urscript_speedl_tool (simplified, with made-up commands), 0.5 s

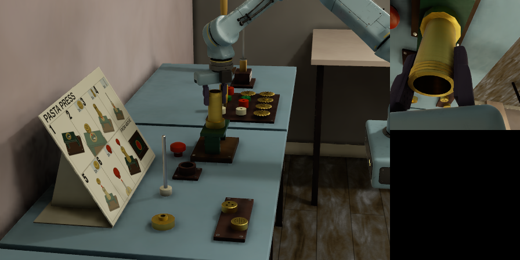R 65 567 1800, 0 100 0, 94 0 34, 41. Camera 727, -1 34 94, 100 2 0

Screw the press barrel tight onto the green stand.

speedl(in_tool([-0.002, 0.000, 0.000, 0.01, 0.01, 0.16]), a=5)
rq_move(143)
